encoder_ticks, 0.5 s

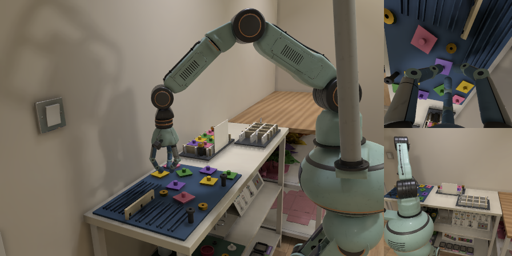R joints -32 41 85 -6 48 48, 473 301 100, 0 -1 -100, 98 -21 0, 24, tips 0 -20 146, 17 10 146, -17 10 147. Torso joints 286. Base. Camera -110 1157 537, 47 -84 -28, -88 -48 -4
1687,2517,3020,1983,2589,2589,24,0,-20,146,17,10,146,-17,10,147,286,0,0,2048

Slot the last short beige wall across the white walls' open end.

1614,2657,2775,1984,2697,2524,24,0,-20,146,18,11,146,-17,10,147,286,0,0,2048
